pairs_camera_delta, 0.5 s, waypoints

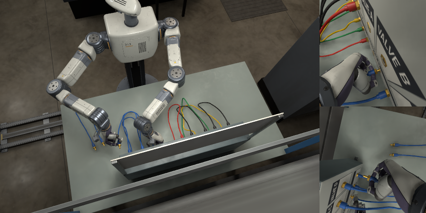R -212 199 1223, 76 46 45, -64 45 62, 4, tips 18 32 107, 19 56 109, 7 46 62, -10 43 56, -22 42 51. L -34 246 1309, -23 79 57, -88 8 -47, 3, tips 17 -33 107, 19 -57 109, 7 -45 63, -10 -44 55, -22 -42 50. Base. Camera 1350, 2 -39 -92

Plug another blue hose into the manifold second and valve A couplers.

R: position x=+0 y=+1 z=+0 rotation rx=+0.1 ry=+0.0 rz=+0.0 grip=-4 thumb thumb_x=+1 thumb_y=+7 thumb_z=-4 index index_x=+2 index_y=-15 index_z=-10 middle middle_x=+0 middle_y=+0 middle_z=+0 ring ring_x=+0 ring_y=+0 ring_z=-1 little little_x=+0 little_y=+0 little_z=+0 | L: position x=+2 y=+7 z=-4 rotation rx=-4.1 ry=+0.5 rz=-2.5 grip=-3 thumb thumb_x=+3 thumb_y=-19 thumb_z=-12 index index_x=+5 index_y=+23 index_z=-18 middle middle_x=+0 middle_y=+0 middle_z=+0 ring ring_x=+0 ring_y=+1 ring_z=+1 little little_x=+0 little_y=+1 little_z=+1 | base forward=+0 left=+0 turn_left=+0.0
